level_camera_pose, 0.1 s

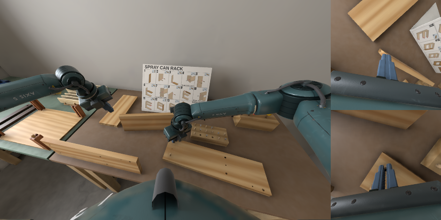R 44 468 303, -8 99 15, 88 -1 48, 6. L -263 353 395, 18 93 32, 87 -30 39, 0. Base. Head 0 42. Camera 514, 0 67 74, 100 0 0
R511617326492599515588499548006 L434588349518593532587470539000 B500500500 E500500

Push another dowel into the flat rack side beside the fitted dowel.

R511618326492599515588499548021
